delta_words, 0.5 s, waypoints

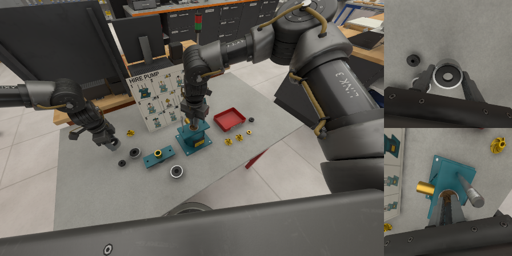R 10 466 384, 0 100 0, 87 0 -50, 14. L -383 537 319, 0 100 0, -37 0 93, 56. Base. Head -6 53. Camera 607, 0 79 61, 100 0 0

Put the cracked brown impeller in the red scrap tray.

R right 0 tipaway 0 close 7 L left 1 down 50 tipaway 0 close 10 B500500500 E495499
